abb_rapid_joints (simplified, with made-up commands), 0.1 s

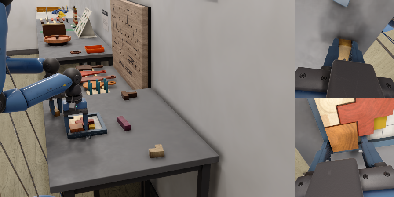R joints -27 -18 117 0 -99 -63, 295 -106 36, 0 0 -100, 100 1 0, 64. L joints -30 -30 123 0 -93 -46, 227 130 27, 0 0 -100, -97 -24 0, 25. Torso joints 736. Base. Camera 192 -1385 653, 29 89 -36, 95 -31 0
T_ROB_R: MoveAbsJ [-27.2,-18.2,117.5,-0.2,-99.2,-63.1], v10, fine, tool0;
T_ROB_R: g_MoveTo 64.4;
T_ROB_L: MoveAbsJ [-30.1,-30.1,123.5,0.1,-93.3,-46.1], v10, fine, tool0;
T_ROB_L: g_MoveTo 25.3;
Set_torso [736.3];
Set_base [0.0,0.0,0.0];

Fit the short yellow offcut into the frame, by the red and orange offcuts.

T_ROB_R: MoveAbsJ [-27.2,-18.2,117.5,-0.1,-99.1,-63.2], v10, fine, tool0;
T_ROB_R: g_MoveTo 69.1;
T_ROB_L: g_MoveTo 0.0;
Set_base [0.1,-0.2,0.0];
